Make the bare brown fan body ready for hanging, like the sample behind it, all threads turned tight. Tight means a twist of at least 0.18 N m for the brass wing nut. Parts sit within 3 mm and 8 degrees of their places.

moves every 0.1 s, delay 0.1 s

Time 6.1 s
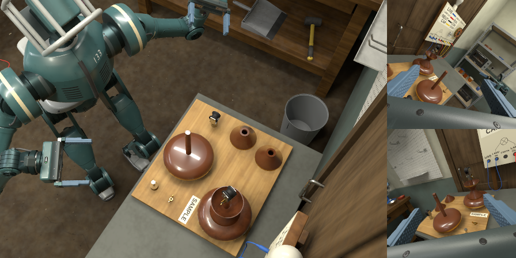C562 R428766361600507506505513401110e328822362 L512746465497507400408461500110e498815527

hold
R500497500 L500497500
R500490500e500490499 L500490500e500490500
R500482500e500482500 L500482500e500482500
R500476500e500477500 L500477500e500477500
R500475500e500476498 L500476500e501476501
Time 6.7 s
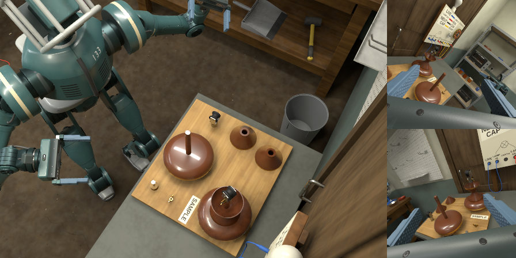C562 R428760361600507506505513401110e328817361 L512740465497507400408461500110e498811528

R500478500e500478499 L500477500e501478501
R500483500e499482503 L500483500e498482499
R500492500e499491505 L500492500e497491498
hold
hold
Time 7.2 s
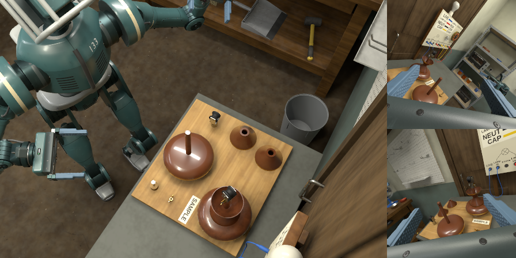C562 R428752361600507506505513401110e328807362 L512732465497507400408461500110e498801528

hold
hold
hold
B500500509
B500500525
B500499544
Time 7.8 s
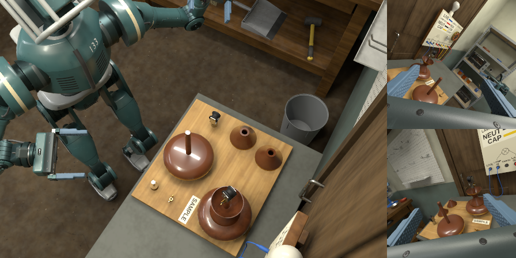C562 R429752361600507506505513401110e329808361 L512732465498507400408461499110e497801528

B500499557
B500499562
B500499559
B500499550
B500499533
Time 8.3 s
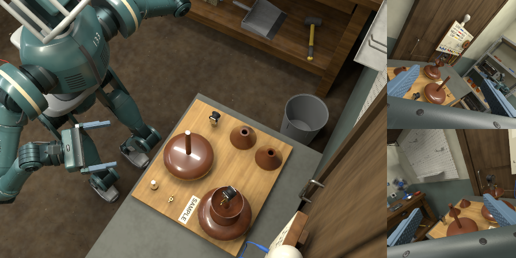C562 R448752370596507525524513404110e350808351 L509732489517507402410461482110e482801547

B500500515
hold
hold
hold
hold
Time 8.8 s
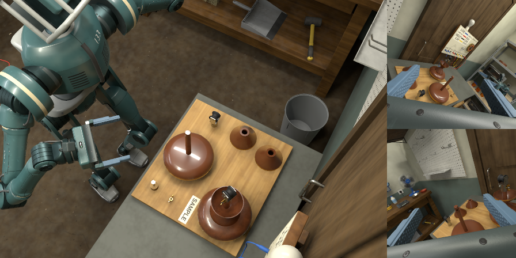C562 R453752373595507531530513405110e356808349 L507732495523507403411461476110e477801552

L505514486505499500496
L511528472509499500492
L514535464511499499500
L515537463512498499495
L515538463513498499500
